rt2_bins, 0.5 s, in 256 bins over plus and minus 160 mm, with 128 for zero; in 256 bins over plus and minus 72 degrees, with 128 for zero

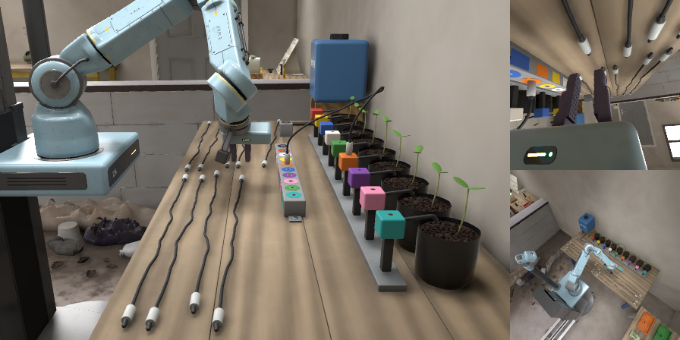R 484 -95 66, 1 47 -88, -100 3 1, 19. Base. Camera 529 -1087 359, 0 95 -31, 100 0 -1

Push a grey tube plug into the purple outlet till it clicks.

0 129 129 112 128 128 128 186 128 128 128
